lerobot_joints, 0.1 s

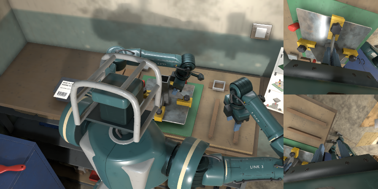R joints 78 64 -61 123 -84 108 103, 364 -268 222, 0 0 -100, -70 -71 0, 44. L joints 96 6 -106 72 -83 94 -15, 496 45 127, -6 27 -96, -98 -19 1, 6. Torso joints 482. Base. Camera -409 -383 1280, 54 37 -76, 47 -88 -9
{"right_j1.pos": 77.8, "right_j2.pos": 64.2, "right_j3.pos": -60.7, "right_j4.pos": 123.2, "right_j5.pos": -84.1, "right_j6.pos": 108.1, "right_j7.pos": 103.0, "right_grip.pos": 40, "left_j1.pos": 96.4, "left_j2.pos": 6.1, "left_j3.pos": -105.6, "left_j4.pos": 71.7, "left_j5.pos": -83.1, "left_j6.pos": 93.7, "left_j7.pos": -15.2, "left_grip.pos": 5, "t1.pos": 481.7, "forward.pos": 0.0, "left.pos": 0.0, "turn_left.pos": 0.0}

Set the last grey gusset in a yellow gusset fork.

{"right_j1.pos": 77.8, "right_j2.pos": 64.2, "right_j3.pos": -60.7, "right_j4.pos": 123.2, "right_j5.pos": -84.1, "right_j6.pos": 108.1, "right_j7.pos": 103.0, "right_grip.pos": 40, "left_j1.pos": 96.1, "left_j2.pos": 6.1, "left_j3.pos": -105.8, "left_j4.pos": 71.6, "left_j5.pos": -83.3, "left_j6.pos": 93.5, "left_j7.pos": -15.2, "left_grip.pos": 0, "t1.pos": 481.8, "forward.pos": 0.0, "left.pos": -0.1, "turn_left.pos": 0.0}
